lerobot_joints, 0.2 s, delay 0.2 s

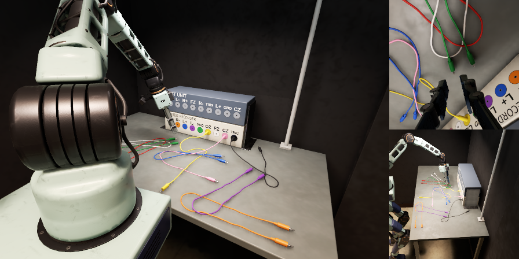R joints -39 53 -30 81 5 45 72, 632 127 88, 20 -28 -94, 81 59 -1, 26. Torso joints 347. Base. Camera -157 -224 444, 88 28 -39, 31 -95 3
{"j1.pos": -39.2, "j2.pos": 53.0, "j3.pos": -29.6, "j4.pos": 81.2, "j5.pos": 5.0, "j6.pos": 44.7, "j7.pos": 71.9, "grip.pos": 19, "t1.pos": 346.8, "forward.pos": 0.0, "left.pos": 0.0, "turn_left.pos": 0.0}

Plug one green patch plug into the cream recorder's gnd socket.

{"j1.pos": -39.0, "j2.pos": 54.3, "j3.pos": -29.2, "j4.pos": 81.1, "j5.pos": 5.3, "j6.pos": 43.7, "j7.pos": 72.1, "grip.pos": 19, "t1.pos": 346.8, "forward.pos": 0.1, "left.pos": 0.0, "turn_left.pos": 0.0}
